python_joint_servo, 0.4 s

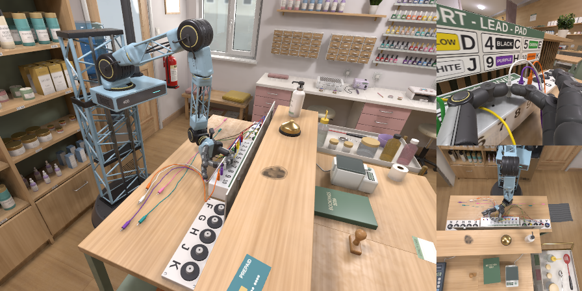R joints -9 63 2 122 -142 94 -88, 764 -37 99, 89 -46 -2, -46 -89 0, 3, tips 0 -14 158, 30 95 176, 0 13 161, -30 95 176. Torso joints 593. Camera 1168 -727 682, -46 72 -52, 83 56 4
arm.servo_j([-0.163, 1.106, 0.031, 2.127, -2.485, 1.637, -1.536])
arm.gripper.move(0.003)
arm.move_thumb(0.000, -0.014, 0.158)
arm.move_index(0.030, 0.095, 0.176)
arm.move_middle(0.000, 0.013, 0.161)
arm.move_ring(-0.030, 0.095, 0.176)
torso.move(0.593)

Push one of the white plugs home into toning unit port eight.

arm.servo_j([-0.168, 1.132, 0.027, 2.113, -2.482, 1.641, -1.532])
arm.gripper.move(0.000)
arm.move_thumb(0.000, 0.001, 0.148)
arm.move_index(0.030, 0.096, 0.176)
arm.move_middle(0.000, -0.013, 0.143)
arm.move_ring(-0.030, 0.095, 0.177)
